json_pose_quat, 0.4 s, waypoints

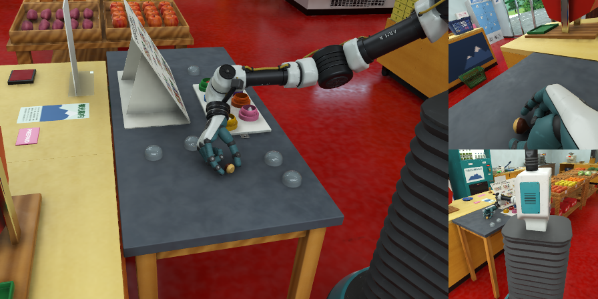R 512 -395 837, -6 77 -64, 100 8 0, 26, tips 15 18 124, 15 75 125, 6 43 74, -10 40 66, -21 39 59. Base. Camera 1090 280 1463, -54 -65 -55, -79 61 5
{"arm": {"position": [0.512, -0.395, 0.837], "rotation": [0.311, -0.614, -0.665, -0.288], "gripper": 0.026, "thumb": [0.015, 0.018, 0.124], "index": [0.015, 0.075, 0.125], "middle": [0.006, 0.043, 0.074], "ring": [-0.010, 0.040, 0.066], "little": [-0.021, 0.039, 0.059]}, "base": [0.000, 0.000, 0.000]}

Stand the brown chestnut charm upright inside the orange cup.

{"arm": {"position": [0.512, -0.396, 0.837], "rotation": [0.312, -0.612, -0.668, -0.286], "gripper": 0.018, "thumb": [0.015, 0.023, 0.124], "index": [0.015, 0.069, 0.125], "middle": [0.006, 0.044, 0.074], "ring": [-0.010, 0.040, 0.067]}}
